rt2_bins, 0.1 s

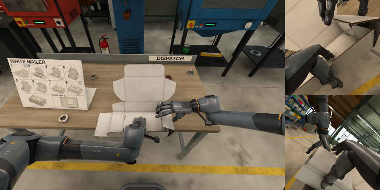R 452 -120 899, 0 59 -81, -1 81 59, 96, tips 17 -13 122, 29 102 125, 6 99 125, -17 99 122. L 408 2 818, -2 -3 -100, -100 7 2, 80, tips 17 2 124, 28 -94 127, 6 -95 122, -17 -91 121. Base. Head 0 50. Camera 123 1 1464, 65 0 -76, 0 -100 0

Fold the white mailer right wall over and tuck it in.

0 128 127 128 132 128 128 30 128 127 128 128 126 128 128 127 128 128 126 128 128 128 128 128 128 128 44 128 128 128 128 128 128 128 128 128 128 128 128 128 128 128 128 128
